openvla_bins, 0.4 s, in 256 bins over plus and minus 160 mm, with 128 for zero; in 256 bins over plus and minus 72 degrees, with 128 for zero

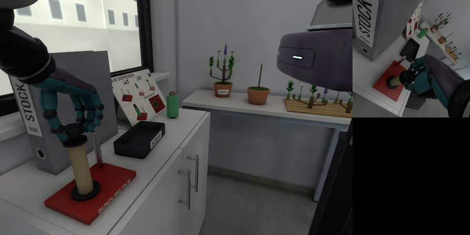R -212 25 402, 2 93 36, 29 -35 89, 33, tips 15 22 124, 22 71 125, 3 69 124, -12 66 122, -27 68 109. Base. Camera 344, -1 -93 -36

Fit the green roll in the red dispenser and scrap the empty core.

128 127 127 127 64 103 50 128 128 128 128 128 128 128 127 127 128 128 128 128 128 128 128 128 128
